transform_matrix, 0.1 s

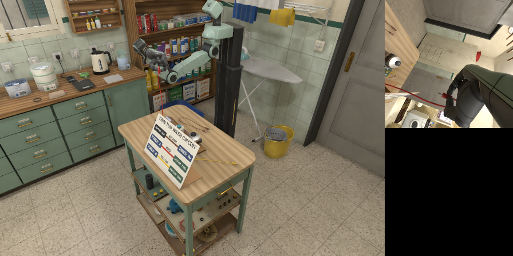R 637 325 490, 35 86 -37, -92 39 6, 0, tips 18 42 129, 25 65 132, 8 55 75, -14 52 67. Base. Camera 1125 1675 1077, -38 -72 -58, -88 47 -1
matrix: -0.199 -0.917 0.346 0.637 -0.321 0.395 0.861 0.325 -0.926 0.060 -0.373 0.490; gripper: 0.000; thumb: 0.018 0.042 0.129; index: 0.025 0.065 0.132; middle: 0.008 0.055 0.075; ring: -0.014 0.052 0.067
base: 0.000 0.000 0.000

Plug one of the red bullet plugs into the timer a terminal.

matrix: -0.199 -0.917 0.346 0.637 -0.321 0.395 0.861 0.325 -0.926 0.060 -0.373 0.491; gripper: 0.001; thumb: 0.020 0.051 0.126; index: 0.027 0.054 0.125; middle: 0.008 0.055 0.076
